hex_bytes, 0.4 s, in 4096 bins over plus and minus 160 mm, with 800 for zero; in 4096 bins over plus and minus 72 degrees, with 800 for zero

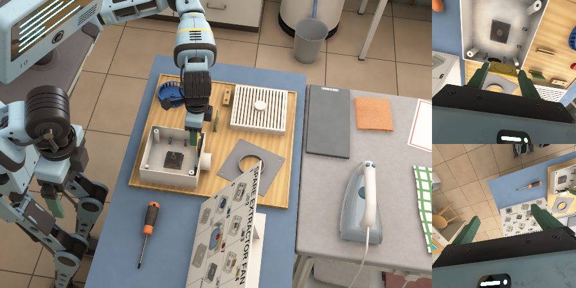R -242 904 581, 0 100 0, 21 0 98, 110. L -10 1292 1023, -1 100 2, 14 -2 99, 63. Base. Camera 1434, 3 80 60, 100 -4 0

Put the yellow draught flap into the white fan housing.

8008008008008008000007A76DF82A8008008007B5800800800
